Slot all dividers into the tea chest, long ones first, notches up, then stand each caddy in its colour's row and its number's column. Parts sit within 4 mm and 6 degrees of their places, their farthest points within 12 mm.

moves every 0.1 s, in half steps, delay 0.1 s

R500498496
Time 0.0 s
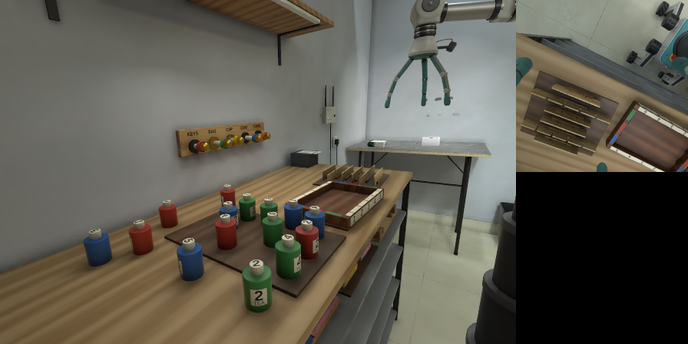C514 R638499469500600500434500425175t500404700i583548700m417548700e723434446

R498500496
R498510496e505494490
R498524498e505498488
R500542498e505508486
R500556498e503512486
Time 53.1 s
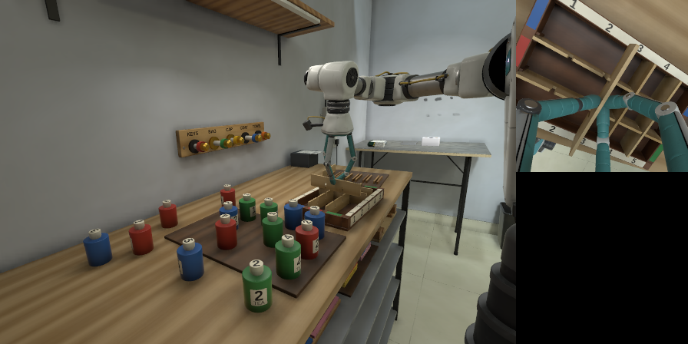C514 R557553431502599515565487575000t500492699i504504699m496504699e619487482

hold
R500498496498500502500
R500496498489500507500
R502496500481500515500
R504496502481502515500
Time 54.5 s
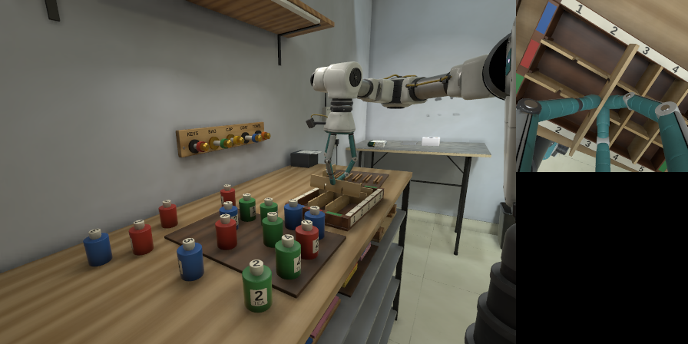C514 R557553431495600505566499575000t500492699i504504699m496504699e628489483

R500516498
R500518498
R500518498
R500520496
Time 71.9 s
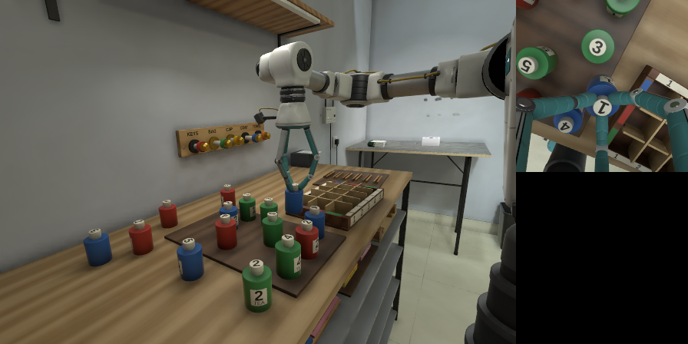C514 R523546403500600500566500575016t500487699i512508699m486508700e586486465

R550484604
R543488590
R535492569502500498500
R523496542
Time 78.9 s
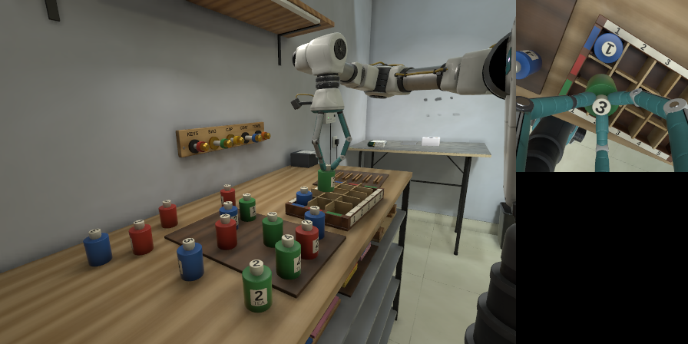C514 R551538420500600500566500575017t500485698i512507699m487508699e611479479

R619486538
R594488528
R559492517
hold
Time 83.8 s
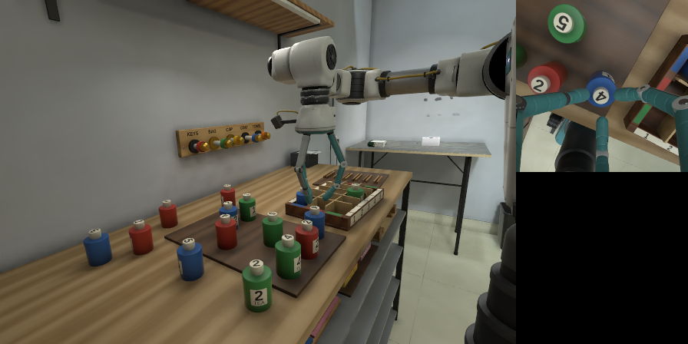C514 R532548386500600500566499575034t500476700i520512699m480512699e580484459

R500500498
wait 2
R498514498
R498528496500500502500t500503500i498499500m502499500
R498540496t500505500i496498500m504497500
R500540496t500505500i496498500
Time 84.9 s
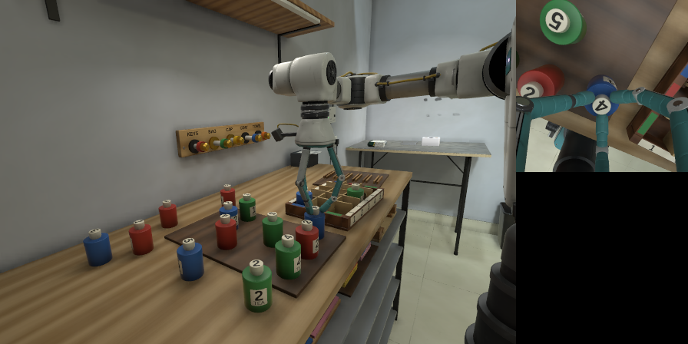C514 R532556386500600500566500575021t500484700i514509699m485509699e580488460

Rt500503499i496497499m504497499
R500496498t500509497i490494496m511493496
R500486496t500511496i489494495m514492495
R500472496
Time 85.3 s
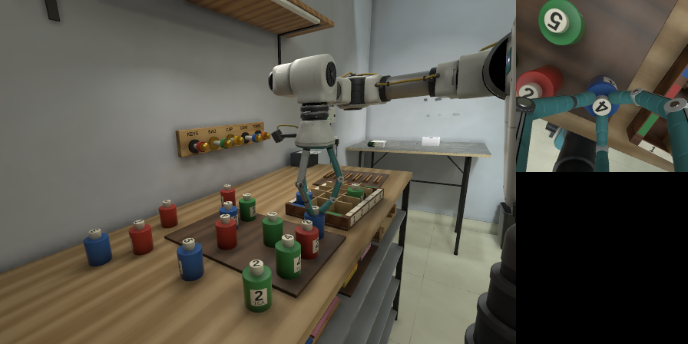C514 R532556386500600500566500575018t500485699i513508699m486508700e580489460

R500458496t500509497
R500450496i489493496
R500460498
hold
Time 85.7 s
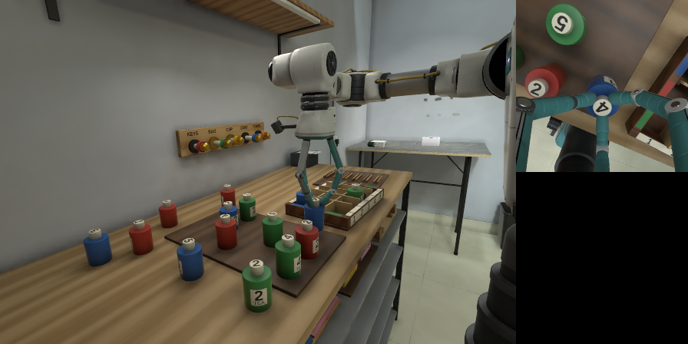C514 R532550385500600500566500575017t500486699i512508699m486508699e580486460

Rt500511497i487492495m515490494
Rt500512496i485491494m517489493
R500496496i484490493m518489492
Rt500513496
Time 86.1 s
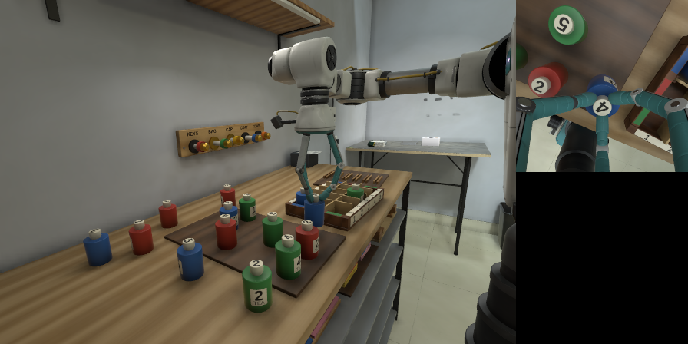C514 R532548386500600500566500575017t500486699i512508699m487508699e580484460

hold
Rm517490493
R504490504
R507474515
R517462539
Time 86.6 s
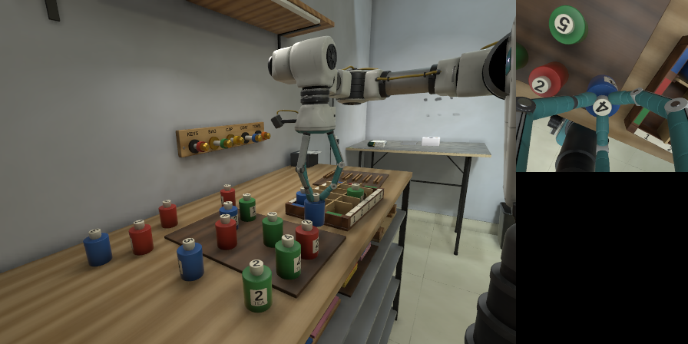C514 R532548386500600500566500575017t500486699i512507699m487508699e580484460

R531458571
R542464600
R551472620
R554480629
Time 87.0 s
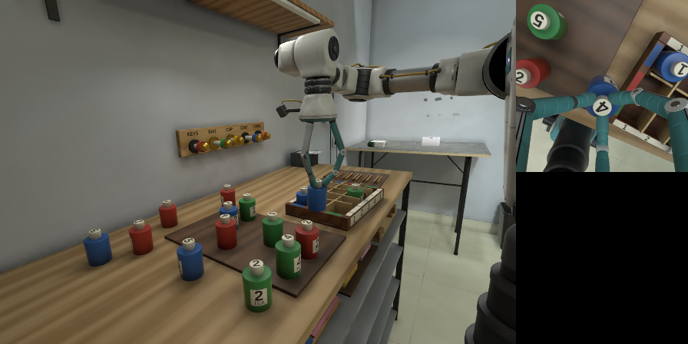C514 R537542397500600500566500575017t500486699i512507699m487508699e587482466

R556484631500500498500
R556486633
R556486631e630496552
R554486631
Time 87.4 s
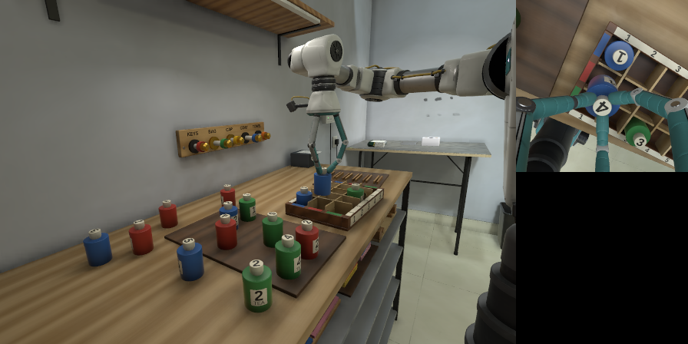C514 R545540418500600499566501575017t500486699i512507699m487508699e606482477

R554486631
R554484631i483492494m517489493
R554484629
R549486614
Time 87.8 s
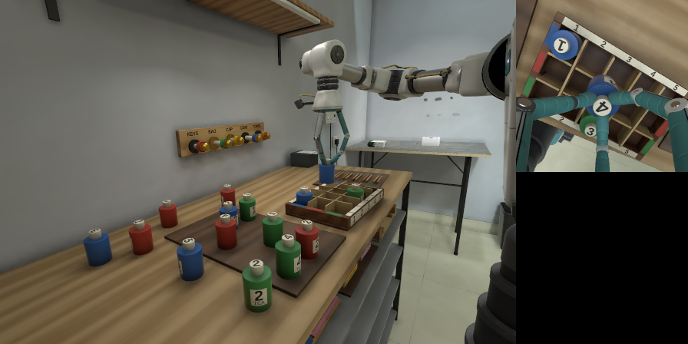C514 R554538439500600499566501575017t500486699i512508699m487508699e626481483

R541490594
R527492564
R515494535
hold
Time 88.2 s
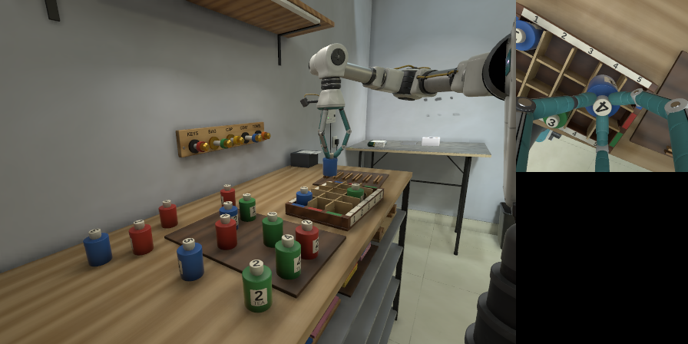C514 R560536454500600499566500575017t500486699i512508699m487508699e640482485

Rt500512496i484490494
hold
hold
R498520498
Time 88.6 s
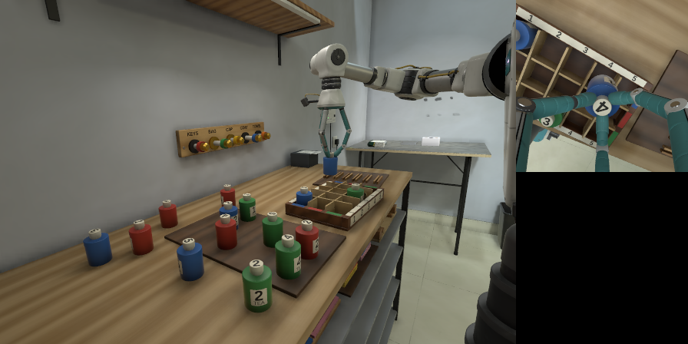C514 R560536455500600500566500575017t500486699i512508699m487508699e641482485

R496542498500500498500
R496564498
R498574498
R500576496e510528499
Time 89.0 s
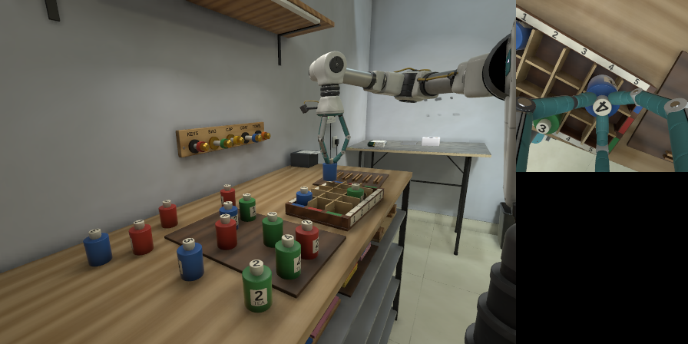C514 R560543455501600500566500575017t500486699i512508699m487508699e641484485

R502572496t500510496i486493494m514490494
R502558496t500508497i489494495m512492495
R500542496t500506498i492495497m509494497
Rt500503500i497498500m503498499
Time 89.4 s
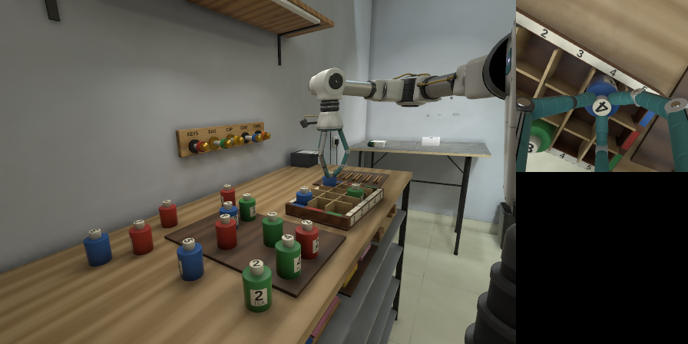C514 R560554455501600500566499575017t500486699i512508699m486508699e642488485

Rt500500501i501500500m500501500
R500498496t500499500i501501500m499501500
Ri502501500m499501500
Rt500498499i502501500m499501500
Rt500494500i505503500m496502500
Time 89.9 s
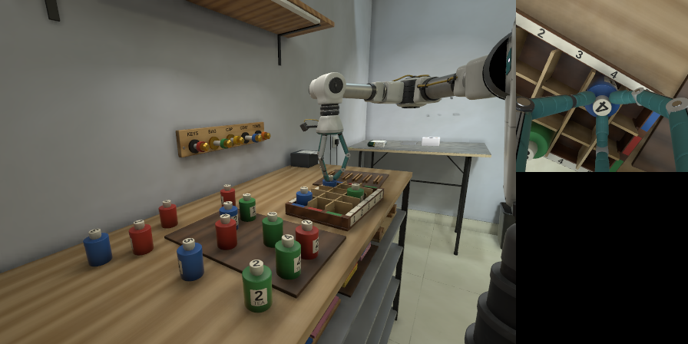C514 R560556455501600500566499575021t500484699i514509699m484509700e642489485

Rt500494500i505503500m496502500
R500498498t500495500
R500494498t500498500
R498478496
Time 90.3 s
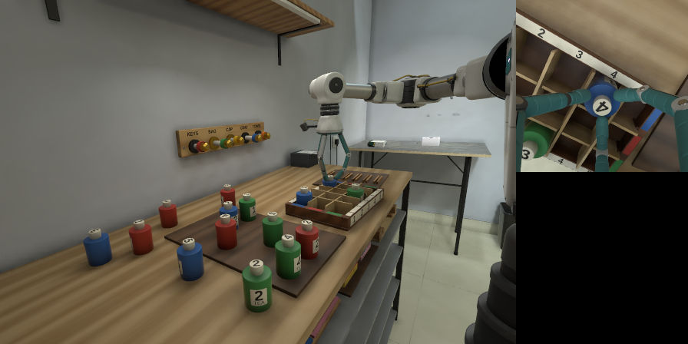C514 R560556455501600500566499575033t500478699i519512699m481511700e642489485

R492458493
R472442480
R445440466
R416454449
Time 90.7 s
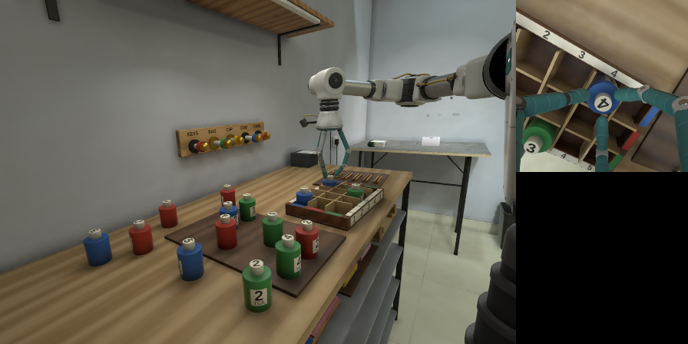C514 R559551454501600500566500575034t500477699i520512699m480512700e641488485

R395474438
R383490431
R377500426e368494466
R375504426
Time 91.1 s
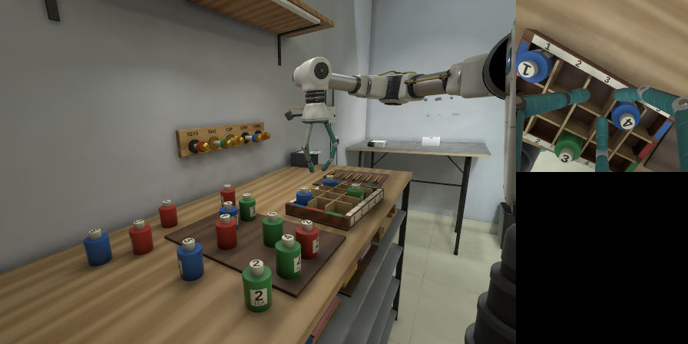C514 R545546446502600500566499575034t500477699i520512699m480512700e623486482

R376506424
R377506426
R377506426
R377506426502500504500
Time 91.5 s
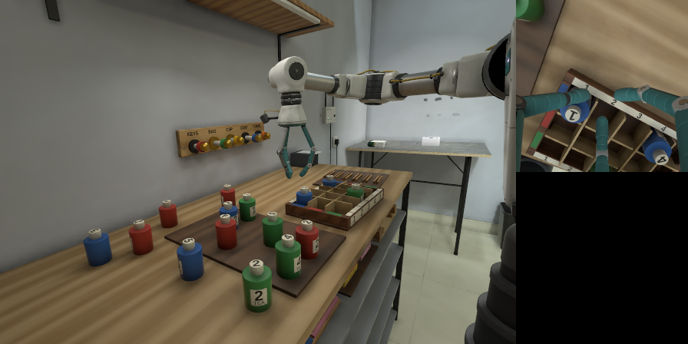C514 R525547435502600499566499575034t500477699i520512699m480512700e602485475

R377506426
R379506426
R385504431
R402504440
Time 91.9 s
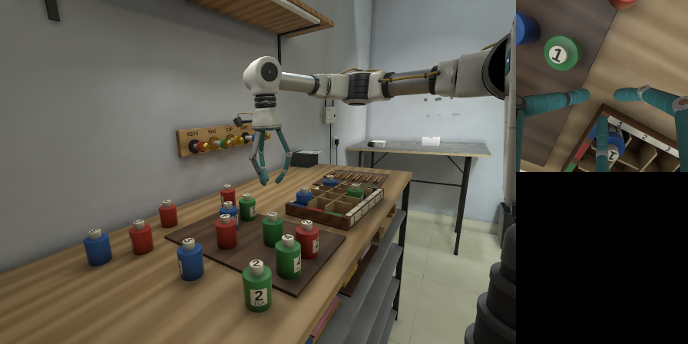C514 R506548424501600500566499575034t500477699i520512699m480512700e584485463

R425502454
R454502470
R477500484
hold
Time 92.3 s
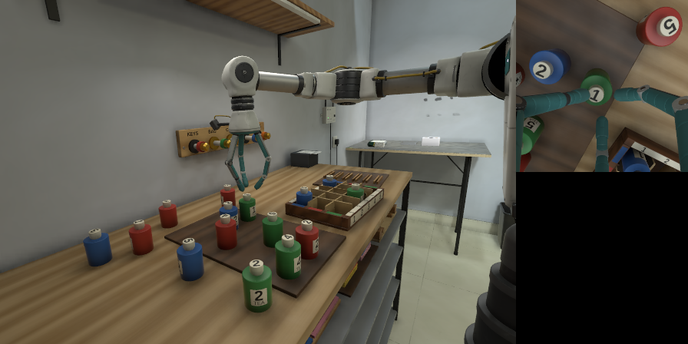C514 R492549416501600500566499575034t500477699i520512699m480512700e573484453

hold
hold
R502508494
R505518492t500502500i498498500m503498500
R505530492t500504500i496497500m505497500
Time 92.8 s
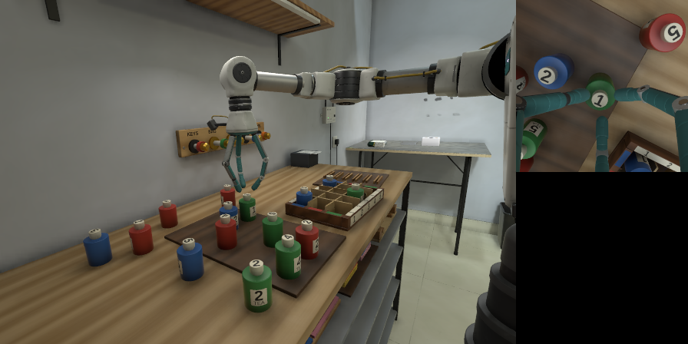C514 R491549416500600500566500575034t500477699i520512699m480512700e572484452

R502534494t500504500
R500528496t500504500i496498500m505497500
R500520496t500504500i496498500m505497500
Rt500504500i496498500m505497500
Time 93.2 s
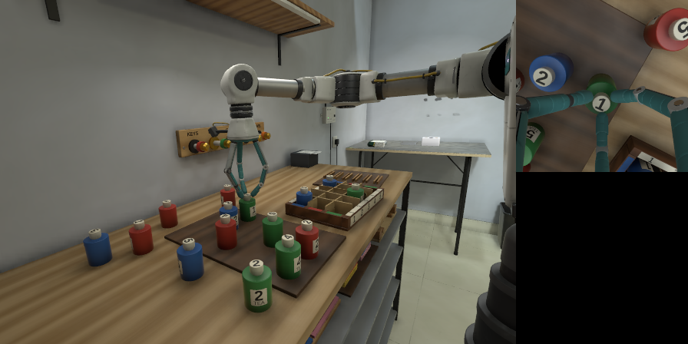C514 R492554415500600500566500575023t500482699i516509699m486508700e572487452

Rt500499500i500499500m501500500
R500500498t500504499i494496498m508496497
R500496498t500509497i487492495m514492494
R500484498t500514495i482490493m518489492
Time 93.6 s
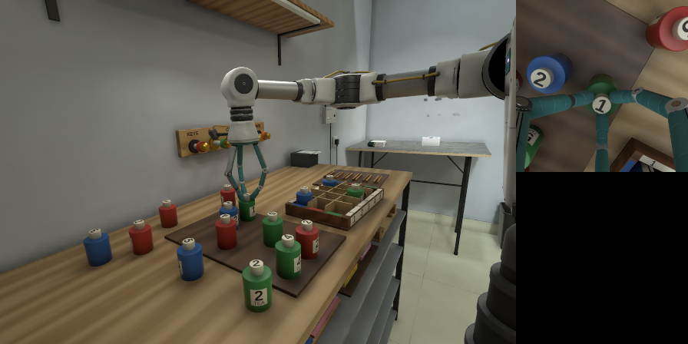C514 R492556415500600500566500575019t500483699i514508700m488507700e572487452

R500472498t500509497i488494495m512493495
R500456498
R500450496
R500458496
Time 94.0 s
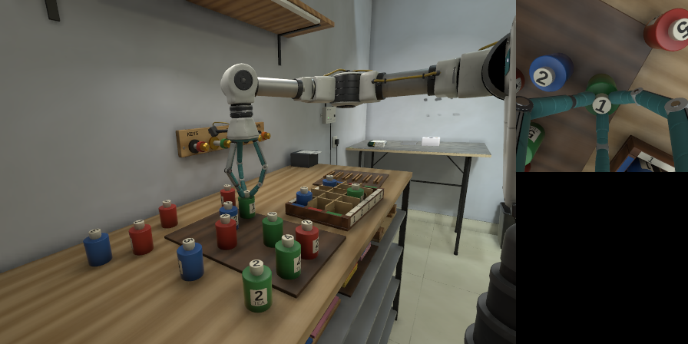C514 R492553415500600500566500575017t500484699i513508699m489507699e572486452

Ri487493495m512491495
Rt500510497i486492495m514490494
Rt500511496i484491493m516489493
Rt500512496i483490493m517489493
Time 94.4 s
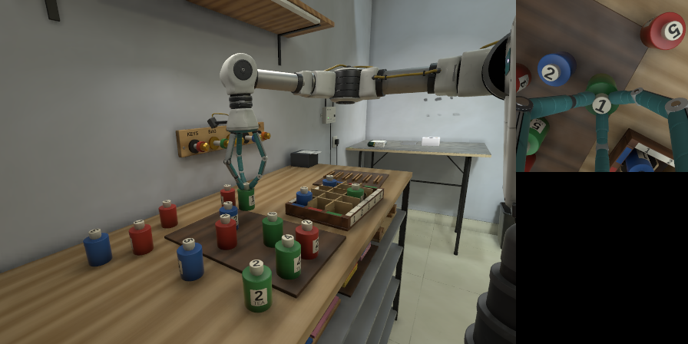C514 R492548415500600500566500575017t500484699i513508699m488507699e572483452

hold
R502496496
R512482495
R529466494
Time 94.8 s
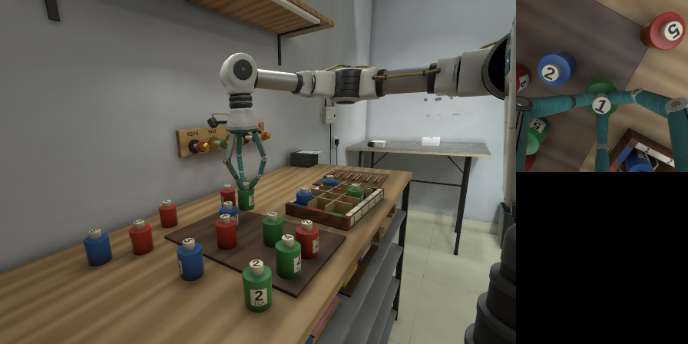C514 R492548415500600500566500575017t500484699i513507699m489507699e572483452

R563456491
R595458485
R622466482
R636474479
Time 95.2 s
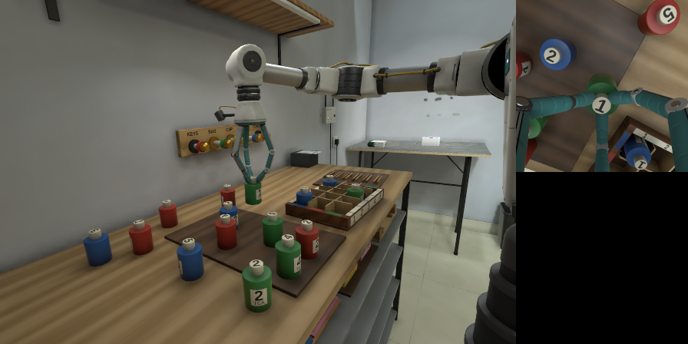C514 R499543414500600500566500575017t500484699i513507699m489507699e576481457

R642480477
R644484477498500498500
R644486477
R644486479
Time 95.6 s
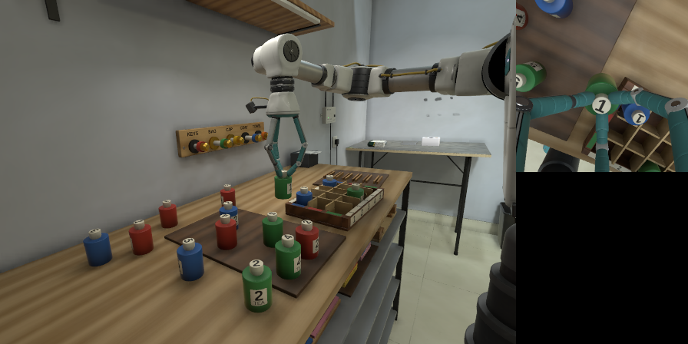C514 R520539411499600500566500575017t500484699i513507699m489507699e588481467

R642484477
R634486479
R614486481
R589490485e548484522
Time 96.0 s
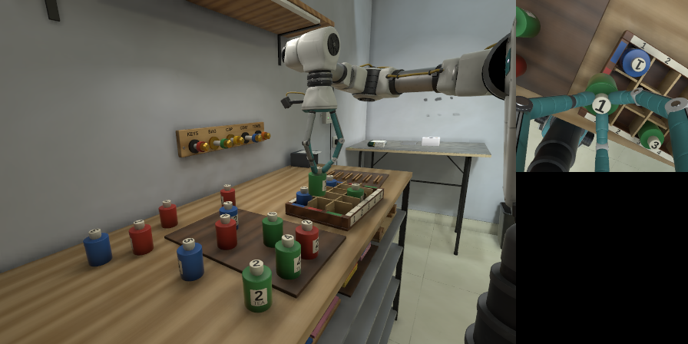C514 R542537408499600500566501575017t500484699i513507699m489507699e600481474

R557492490e535482515
hold
hold
hold
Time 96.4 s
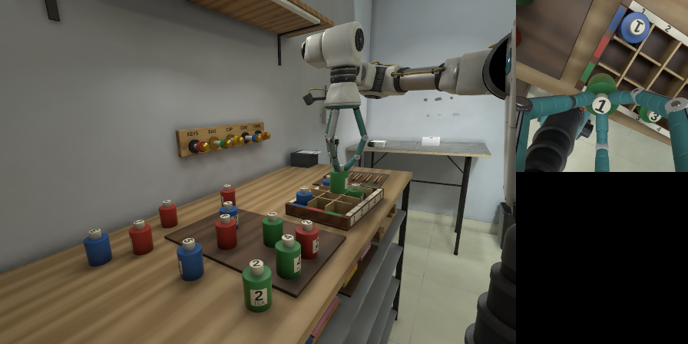C514 R554536407500600500566500575017t500484699i513507699m489507699e606479477

R500498496500500498500t500508498i489494496m511492495
R500498496
R500502496
R498520498
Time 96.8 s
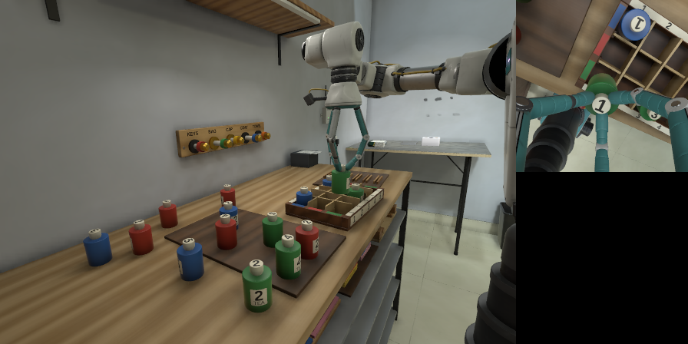C514 R554536406501600500566500575017t500484699i513507699m488506699e606479476

R498542500500500498500
R500562500
R500574498
R500576498
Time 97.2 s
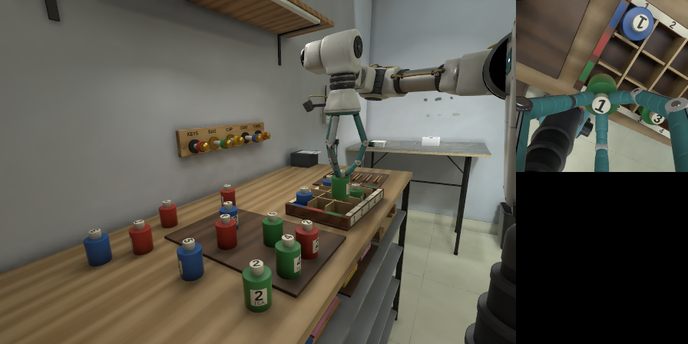C514 R554541407501600499566499575017t500484699i513507699m488506699e605482477

R500572496
R500558498
R502542498t500507498i492495497m509495497
Rt500502499i497498499m503498499
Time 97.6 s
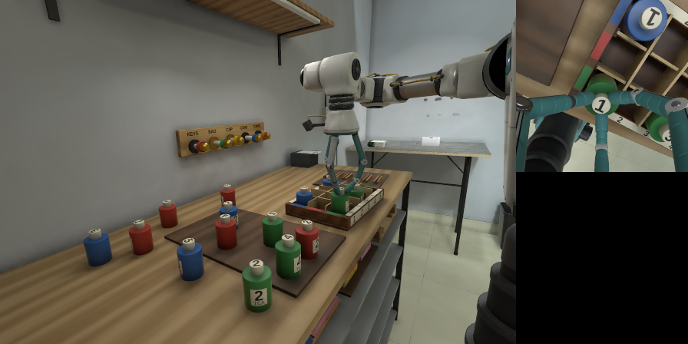C514 R554553407502600500566499575017t500484699i513507699m488506699e606488477

Rt500499500i501500500m499500500
R500498496t500499500i501501500m499500500
Rt500498500i501501500m499501500
Rt500498500i502501500m498501500
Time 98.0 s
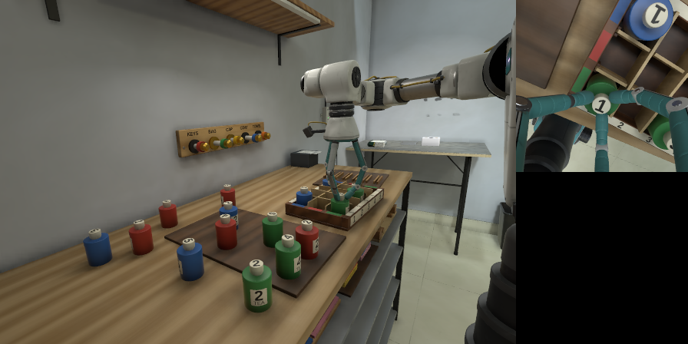C514 R554556407502600499566499575020t500482699i514508699m487507700e607490477

Rt500495500i504502500m494503500
R500498498t500496500i504503500m494504500
Ri503502500
R498496498i502501500
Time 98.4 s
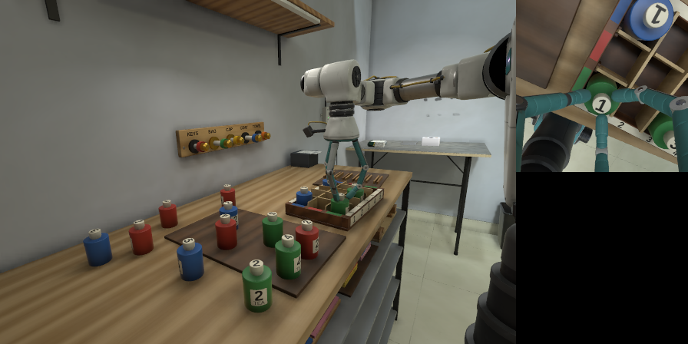C514 R554556407502600499566499575030t500478699i518510699m482510700e606490477

R497478492
R489460483
R471448458
R451450430
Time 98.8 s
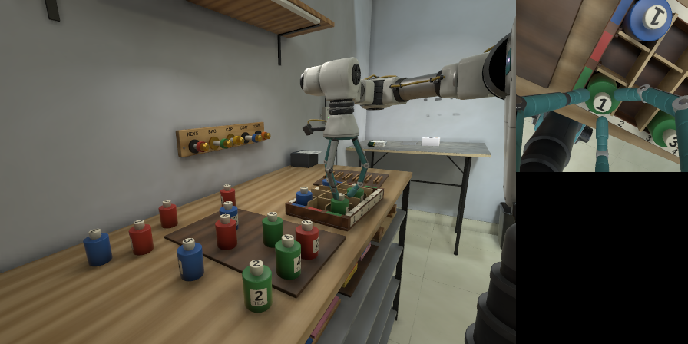C514 R554553406502600500566499575034t500477699i520511699m480512700e605489476

R431466404e394474441
R420480389
R415494381500500502500
R413500379
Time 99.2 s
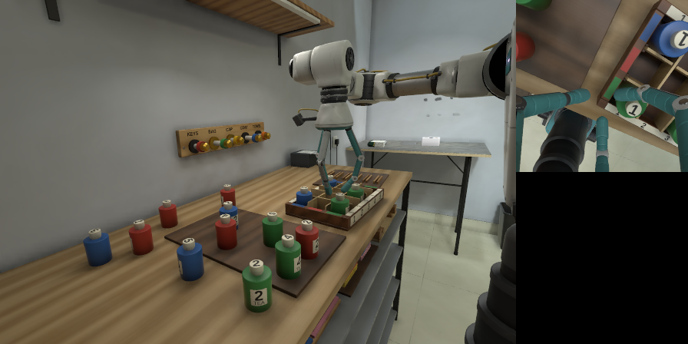C514 R545547394502600500566499575034t500477699i520511699m480512700e591485468

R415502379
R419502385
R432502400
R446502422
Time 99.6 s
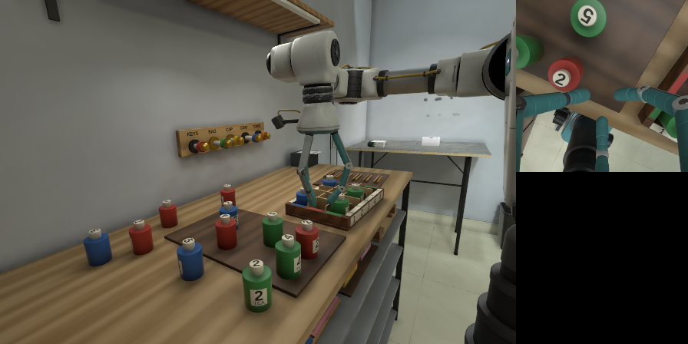C514 R531548376501600500566499575034t500477699i520511699m480512700e573484453

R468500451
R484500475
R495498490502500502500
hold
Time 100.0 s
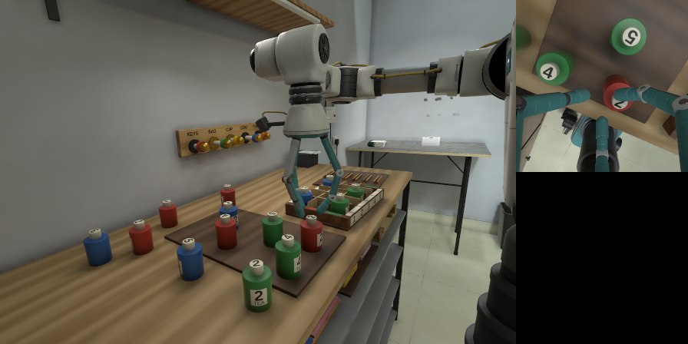C514 R524548366501600500566500575034t500477699i520511699m480512700e566483444

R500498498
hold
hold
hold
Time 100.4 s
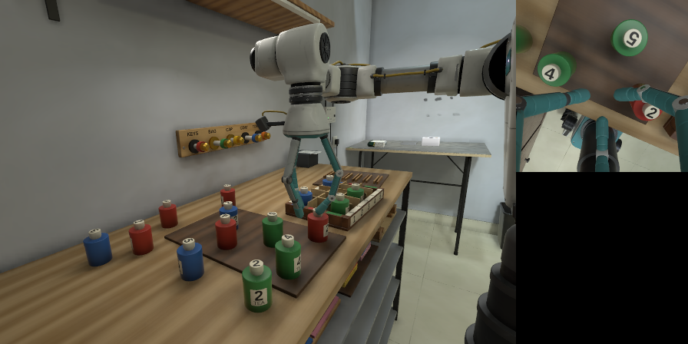C514 R524548366500600500566499575034t500477699i520511699m480512700e566483444

R511500515
R521500534
R535500561
R546498578498500502500
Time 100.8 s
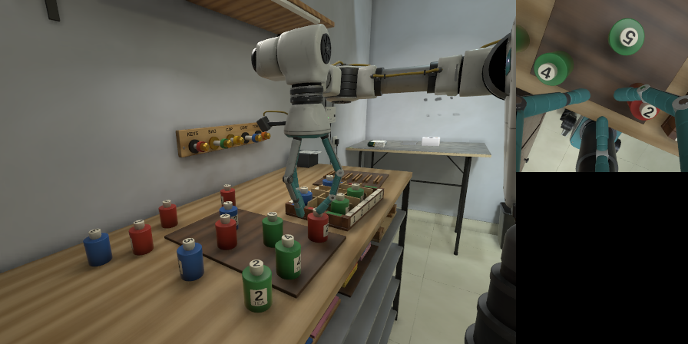C514 R525548368500600500566499575034t500477699i520511699m480512700e567483446

R546498576
R541498563
R527498540
hold
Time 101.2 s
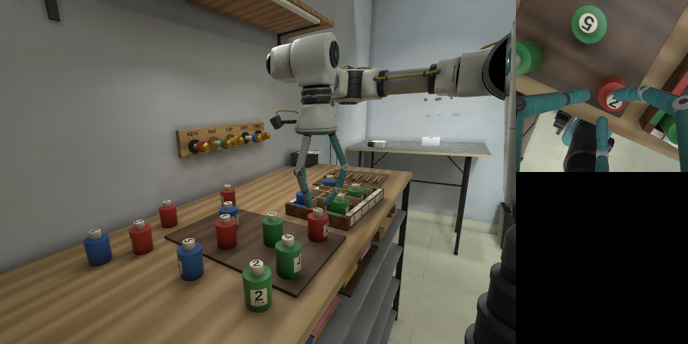C514 R532548380499600499566501575034t500477699i520511699m480512700e576484457

hold
hold
hold
R500514498502500498500
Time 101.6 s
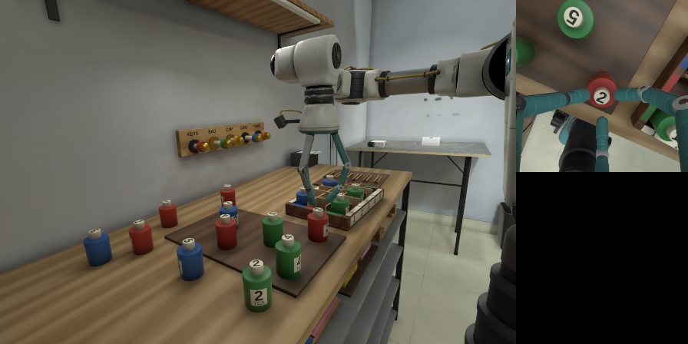C514 R533548382500600499566501575034t500477699i520511699m480512700e579484459

R500528498t500501501i498499501m503498500
R500540498t500504501i496498501m505497500
R498540498t500504500i496498500
R500532498502500500500t500506500i495497500m505497500
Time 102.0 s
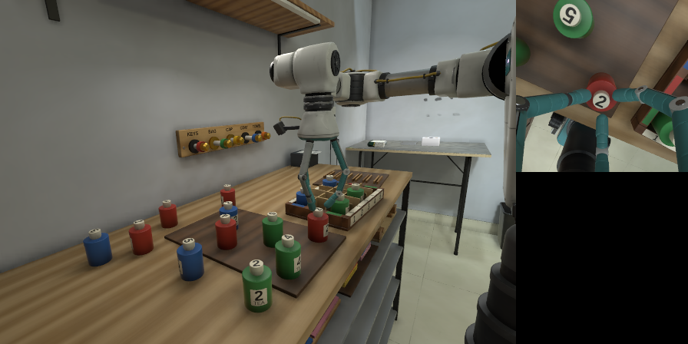C514 R533552383500600500566500575027t500480700i517510700m484510700e578486458

R500520498t500506500i495497500m505497500
R500510496t500505500i495497500m505497500
Rt500502499i498499499m502499499
Rt500506498i492496497m509495497
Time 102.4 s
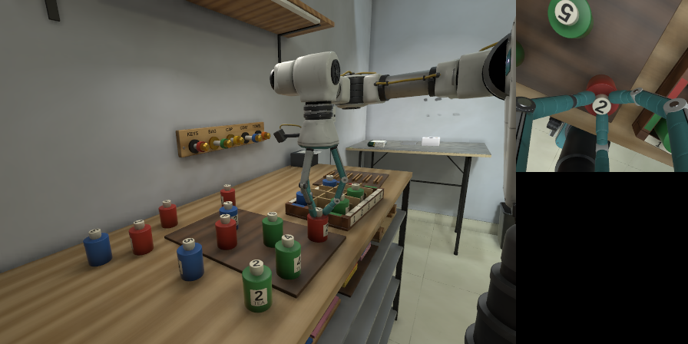C514 R533556383500600501566499575019t500484700i513508700m486508701e578488458

R500498498t500511496i486492494m515491494
R500486498t500515495i482489493m519488492
R500472498t500510496i488493495m514492494
R500456498t500509497
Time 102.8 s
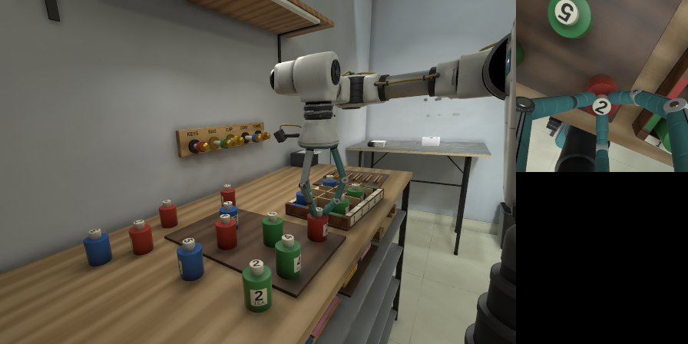C514 R533555383500600501566499575017t500485699i512507699m487508700e578488458

R500450496
R500460496i487493495
hold
Rt500511496i485492494m516490493
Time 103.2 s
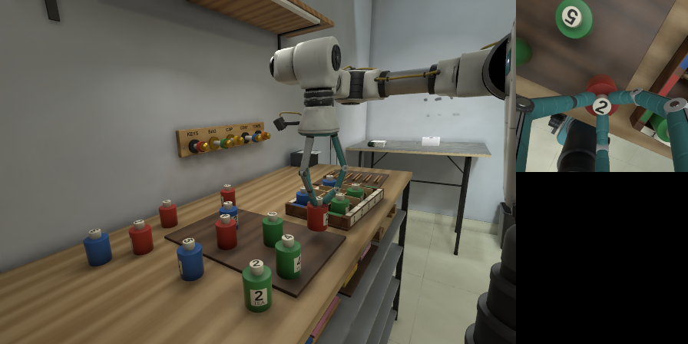C514 R533549383500600501566499575017t500485699i513507699m487508700e578484458

Rt500513496i483491493m517489493
Ri482491493m518488492
Rt500513496
R500494498
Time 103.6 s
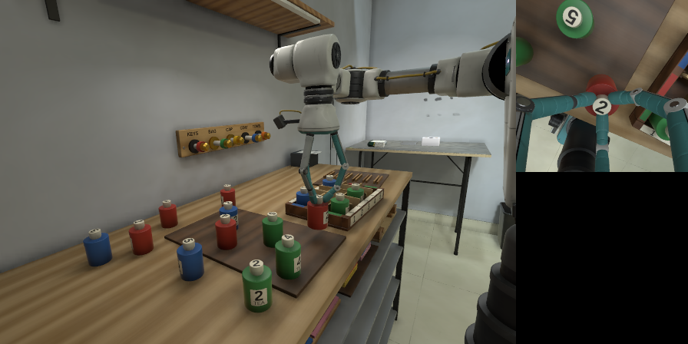C514 R533548383500600501566499575017t500486699i512507699m487508700e578484458

R500474498
R502452502
R510434523
R522430550
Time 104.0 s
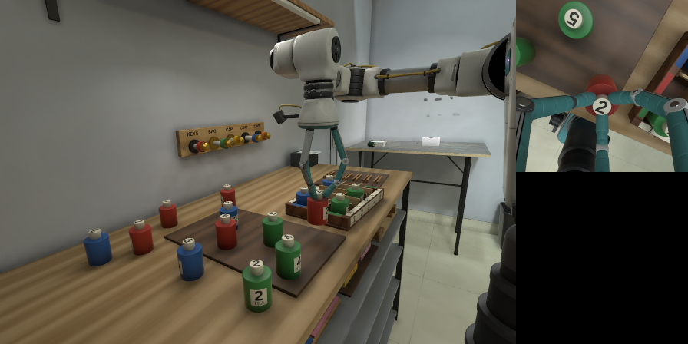C514 R533544383500600501566500575017t500486699i512507699m487508700e578482458

R538444583
R550462608500500498500
R558482625
R562492633
